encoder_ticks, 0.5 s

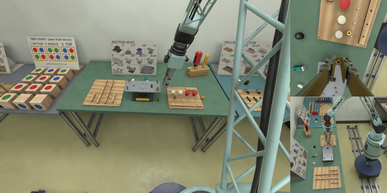R joints -4 31 112 16 38 -102, 722 104 123, 0 17 -99, -100 -5 -1, 15. Torso joints 52. Camera 60 214 673, 69 3 -72, 5 -100 0
2005,2402,3320,2233,2476,885,15,52

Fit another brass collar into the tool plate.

1966,2414,3216,2207,2559,992,11,52
